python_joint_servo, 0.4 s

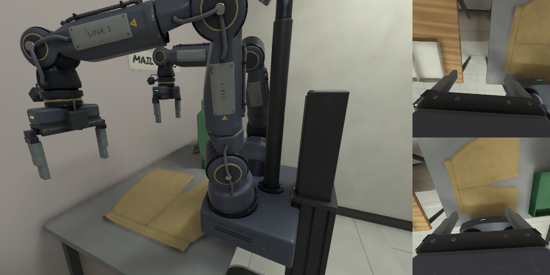R joints 92 -51 104 79 30 91 15, 373 57 399, 0 0 -100, 0 -100 0, 110. L joints 29 -5 -1 96 -18 79 -28, 304 448 365, 0 0 -100, 0 -100 0, 110. Torso joints 555. Base. Camera -133 645 520, 48 -84 -27, -87 -49 -2
right.servo_j([1.614, -0.892, 1.818, 1.381, 0.519, 1.594, 0.268])
right.gripper.move(0.110)
left.servo_j([0.508, -0.092, -0.012, 1.679, -0.309, 1.385, -0.488])
left.gripper.move(0.110)
torso.move(0.555)
base.move(0.000, 0.000, 0.000)

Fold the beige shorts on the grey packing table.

base.move(0.010, 0.012, 0.000)
